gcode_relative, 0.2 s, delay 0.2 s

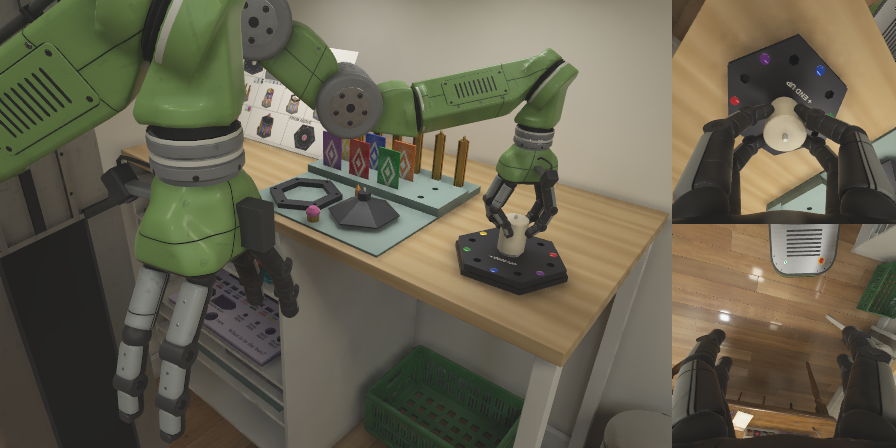R 362 -140 225, 0 0 -100, 0 100 0, 126, tips 18 -74 147, 18 74 147, -18 74 147, -18 -74 147. L 502 482 78, -1 0 -100, -87 -50 1, 20, tips 20 18 144, 18 -18 145, -18 -20 145, -18 21 145. Base. Camera 586 -384 501, -40 79 -46, 89 45 1

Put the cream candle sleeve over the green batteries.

T1 G91 G1 X-0.3 Y-0.3 Z0.0
T2 G91 G1 X0.0 Y0.0 Z0.0 A0.0 B0.0 C0.0 S5.2
